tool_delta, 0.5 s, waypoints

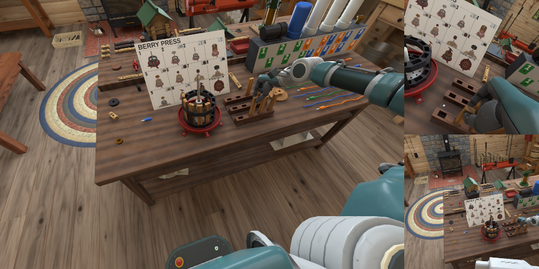R 226 490 535, -23 97 -8, -31 0 95, 1, tips 15 35 125, 16 57 126, 7 44 67, -10 40 59, -21 40 54. Base. Camera 631, 0 82 58, 100 0 0

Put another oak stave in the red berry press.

R537506403503500486499t501512496i502488496m500501496r500501498l500501497 B500500500
